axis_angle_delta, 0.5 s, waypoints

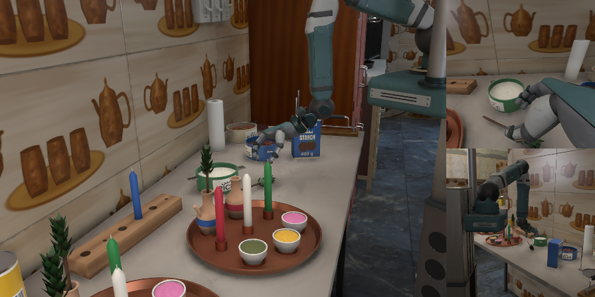R 315 434 105, -16 64 -75, 97 25 0, 44, tips 15 17 125, 24 76 125, 7 77 125. Base. Camera -613 1127 529, 82 -48 -32, -52 -85 -5

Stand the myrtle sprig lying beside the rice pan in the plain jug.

position: 1.3 -2.1 -4.6; rotation: 0.68 0.12 -0.73 6.9; gripper: 4.4; thumb: 0.0 0.0 0.0; index: 0.0 0.0 0.0; middle: 0.0 0.0 0.0
base: 0.0 0.0 0.0
